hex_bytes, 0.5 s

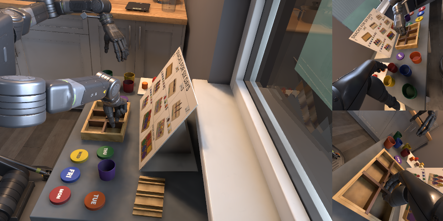R -147 610 783, 11 99 -11, -2 11 99, 6, tips 16 38 124, 22 59 124, 4 58 122, -10 40 66, -21 39 60. L -208 500 1161, 0 100 0, -68 0 73, 96, tips 15 12 123, 21 -106 124, 4 -106 125, -13 -107 122, -28 -104 102. Base. Camera 641, 5 56 82, 100 -8 0

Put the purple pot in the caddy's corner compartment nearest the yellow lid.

7D872C6F17E88217FD8CE7F16E980080E90881A80C914828800800800800800800800800800800800800000800800800800800800800800800800800800800800800800800800
